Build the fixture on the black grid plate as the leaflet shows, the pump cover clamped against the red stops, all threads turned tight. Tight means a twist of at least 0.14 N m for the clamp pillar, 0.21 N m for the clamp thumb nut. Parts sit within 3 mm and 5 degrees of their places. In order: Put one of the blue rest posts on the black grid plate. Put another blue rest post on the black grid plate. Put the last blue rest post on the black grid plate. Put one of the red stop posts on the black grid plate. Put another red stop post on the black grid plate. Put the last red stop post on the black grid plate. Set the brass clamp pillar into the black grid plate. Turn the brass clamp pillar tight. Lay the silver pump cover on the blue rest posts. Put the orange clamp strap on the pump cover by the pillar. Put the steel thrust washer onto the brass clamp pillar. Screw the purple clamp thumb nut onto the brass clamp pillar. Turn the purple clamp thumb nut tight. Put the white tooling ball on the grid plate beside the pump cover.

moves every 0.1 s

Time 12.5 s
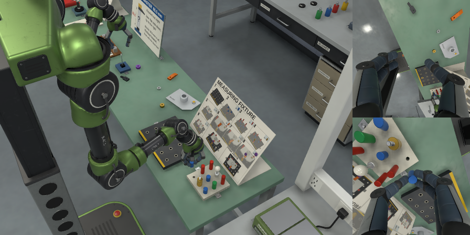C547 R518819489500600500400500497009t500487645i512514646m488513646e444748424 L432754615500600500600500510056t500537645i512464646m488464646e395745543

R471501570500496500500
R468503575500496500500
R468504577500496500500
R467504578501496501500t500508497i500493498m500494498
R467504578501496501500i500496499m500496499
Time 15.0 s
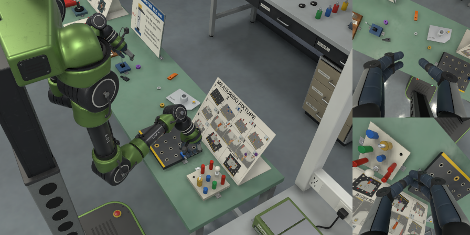C547 R516809491500600501405499530000t500495645i512504646m488504646e447748428 L442761600526590536577504436031t500524646i512476647m488476647e388748518

R531494411499525499500 L519518468523541505500t500501500
R532494411499525499500 L519518468523542506500
R531494412499525499500 L520518468522542508500
R531494413499525499500 L521519468522542509500
R529494419499523500500 L521519468521542511500
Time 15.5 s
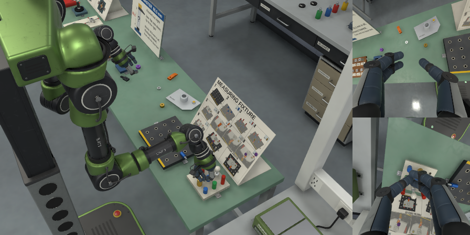C547 R530806454500600501422499562000t500495645i512504646m488504646e441748423 L452769587542579544526536410032t500525646i512476647m488476647e382747509

R525495431499520500500 L521519468520542512500
R519496448499515500500 L520519467520541513500
R511497468 L521519467520541514500
R505498483499505499500 L521519468520541514500
L521518468520541515500
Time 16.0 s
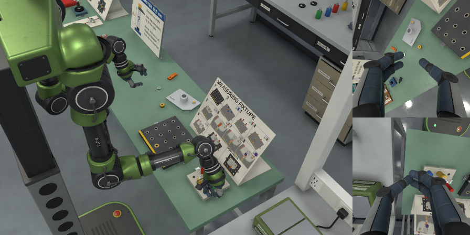C547 R536805438500600501433499574000t500495645i512504646m488504646e442748424 L460776575551576539470559425032t500525646i512476647m488476647e377746509

L521519468519541514500
L521519468519541514500
L521519469519541514500
L521518469519541515500
L521518469519542515500
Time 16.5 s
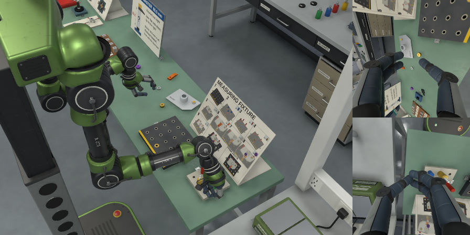C547 R536805438500600500433500574000t500495645i512504646m488504646e442748424 L469784563555578530428562470032t500525646i512476647m488476647e376746513

L521518468519542515500
L521518468518542516500
L522518469517541516500
L522517470516541517500
L521517470515541518500
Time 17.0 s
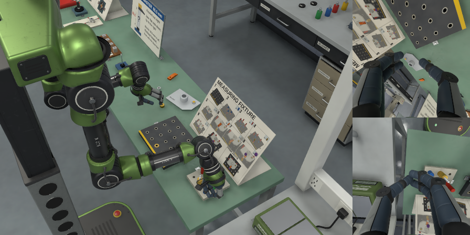C547 R536805438500600500433500574000t500495645i512504646m488504646e442748424 L478791551551584519415545528032t500525646i512476647m488476647e380747518

L521516471514542519500
L521516471512542520500
L521516472511541521500
L521515472508540523500
L520515473506540524500
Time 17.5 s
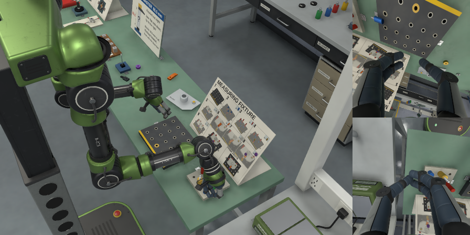C547 R536805438500600500433500574000t500495645i512504646m488504646e442748424 L485797541535593509432518571032t500525646i512476647m488476647e391748520

L520514474504540526500
L520515474502541525500
L520515474501542522500
L520516473501543518500
L520516472501545512500
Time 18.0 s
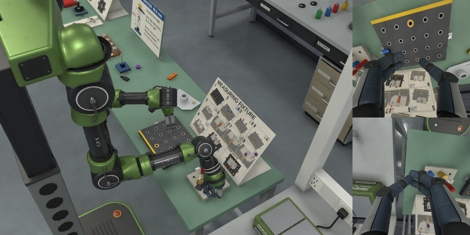C547 R537805438500600500433500574000t500495645i512504646m488504646e442748424 L494804530505600501483500599032t500525646i512476647m488476647e407746519

L520517470501546507500
L520517470500547503500
L520518470500548501500
L521519469500548500500
L521521469500548500500
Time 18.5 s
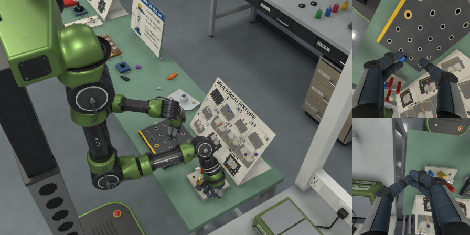C547 R536805438500600500433500574000t500495645i512504646m488504646e442748424 L502812518499600501545500589032t500525646i512476647m488476647e410745517

L519522470499547499500
L517523475499543499500
L513523480499535498500
L509522485499525498500
L506521490499515499500
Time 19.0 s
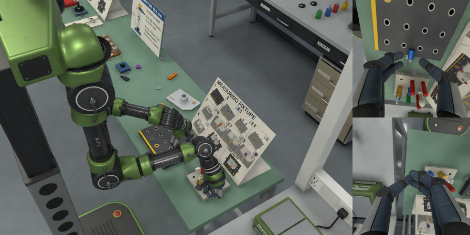C547 R537805438500600500433500574000t500495645i512504646m488504646e442748424 L508821510500600500582500557032t500525646i512476647m488476647e411745516

L503519494
L501513497
hold
hold
hold
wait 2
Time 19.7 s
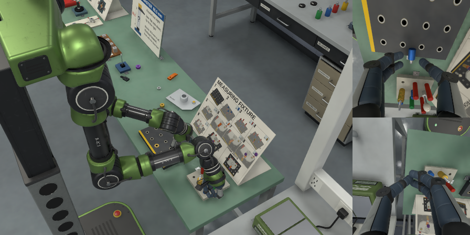C547 R536805438500600500433500574000t500495645i512504646m488504646e442748424 L509825509500600500584500554032t500525646i512476647m488476647e413744515

hold
R499499501 L499500501
R498499502 L498500502
hold
hold
hold
R499499500 L499499500
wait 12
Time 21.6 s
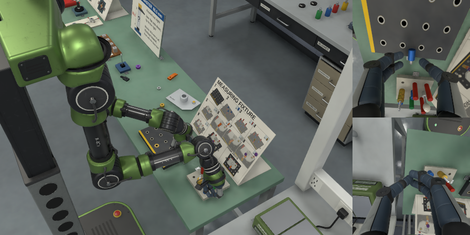C547 R536805438500600500433500574000t500495645i512504646m488504646e442748424 L509825509500600500584500554032t500525646i512476647m488476647e413744515

L499501501496499497500
L498504502492499494500
L498506502488498492500
L498506502488498492500
L499504502491498494500
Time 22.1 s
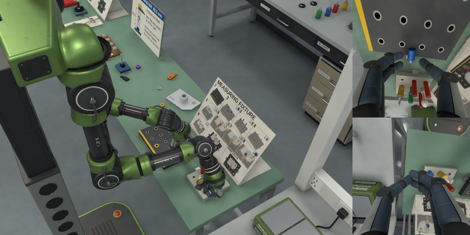C547 R536805438500600500433500574000t500495645i512504646m488504646e442748424 L509827509507599489583500555032t500525646i512476647m488476647e409745517

L498502501494499496500
hold
L499500500
hold
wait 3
L499501500
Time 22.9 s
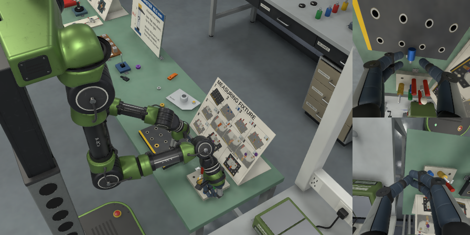C547 R536805438500600500433500574000t500495645i512504646m488504646e442748424 L509827509510598485583500556032t500525646i512476647m488476647e407746518

L499503500
L499506500
L499507500
L499507500
L499507500
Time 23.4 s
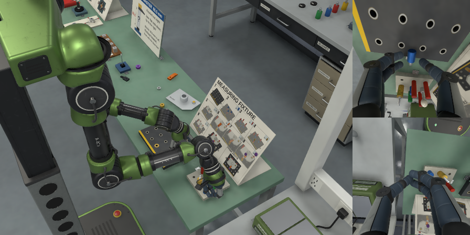C547 R536805438500600500433500574000t500495645i512504646m488504646e442748424 L509829509510598485583500556032t500525646i512476647m488476647e408746518

L499507500
L499507500
L499507500
L499507500
L499507500
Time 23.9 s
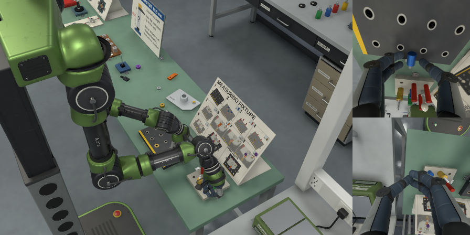C547 R536805438500600500433500574000t500495645i512504646m488504646e442748424 L509832509510598485583500556032t500525646i512476647m488476647e409745518

L498507500
L499505500
L499499500
hold
hold
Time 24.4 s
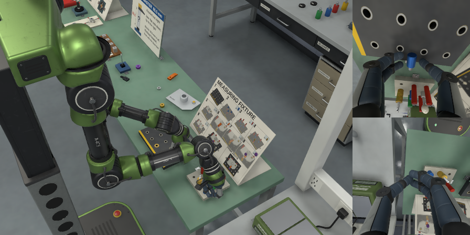C547 R536805438500600500433500574000t500495645i512504646m488504646e442748424 L509833509510598485583500556032t500525646i512476646m488476647e410745518

hold
hold
hold
hold
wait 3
Lt500494500i500505500m500505500
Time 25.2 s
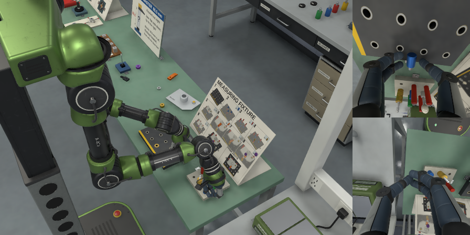C547 R536805438500600500433500574000t500495645i512504646m488504646e442748424 L509833509510598485583500556032t500525646i512476647m488476647e410745518

hold
L498500501t500494500i500505500m500505500
Lt500494500i500505500m500505500
Lt500494500i500505500m500505500
Lt500494500i500505500m500506500
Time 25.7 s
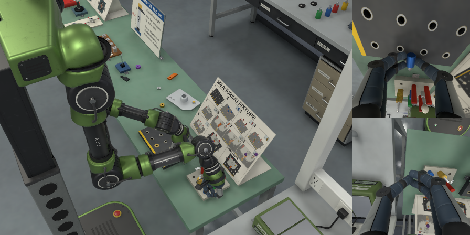C547 R536805438500600500433500574000t500495645i512504646m488504646e442748424 L509833509510598485583500556016t500516646i512482647m488483647e409745518

L499500500t500498499i500501499m500501499
L499500500t500492496i500506497m500506497
Lt500486494i500511496m500510496
Lt500483492i500514495m500514495
hold
hold
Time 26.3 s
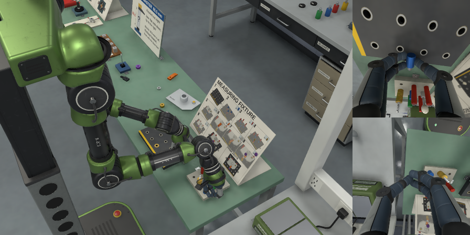C547 R536805438500600500433500574000t500495645i512504646m488504646e442748424 L509833509510598485583500556013t500514645i512483646m488484646e409745518

L499497500501500500500
L499487500502500501500
L499475500503500502500
L500463499504500503500
L499457499505500503500
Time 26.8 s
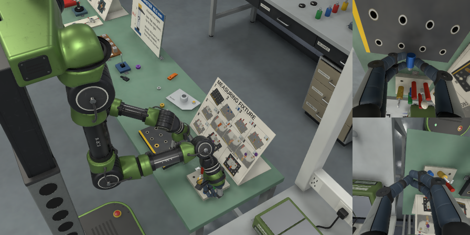C547 R536805438500600500433500574000t500495645i512504646m488504646e442748424 L509829509509599487583500556013t500514645i512483646m488484646e408745517

L500453499506500504500
L499452499506500504500
L499451499506500504500
L499452499506500504500
L499456500506500504500
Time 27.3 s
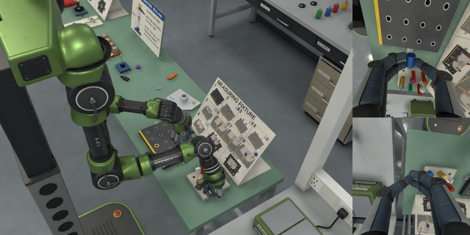C547 R536805438500600500433500574000t500495645i512504646m488504646e442748424 L509810509503600496583500556013t500514645i512483646m488484646e408746517

L499462499505500504500
L499474499
hold
hold
L499498501
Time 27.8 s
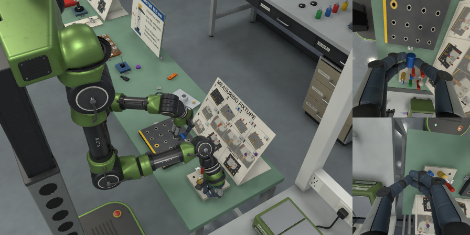C547 R536805438500600500433500574000t500495645i512504646m488504646e442748424 L509800509500600500583500556013t500514645i512483646m488484646e409745516

hold
hold
hold
hold
hold
hold
hold
hold
hold
hold
hold
hold
hold
Lt500486494i500514495
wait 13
R499497500
R498487500 L499497500
R498477501 L499494500
